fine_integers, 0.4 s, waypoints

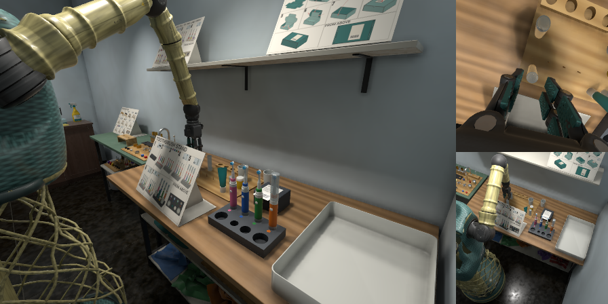R 739 -76 963, 0 0 -100, -7 -100 0, 41. Base. Camera 7 -945 1335, 72 62 -32, 65 -76 -2
73852,-7600,96316,-31374,1098,-10,4138,0,0,0

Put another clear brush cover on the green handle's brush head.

73914,-7721,88720,-31351,1091,-116,4138,-1,2,-1
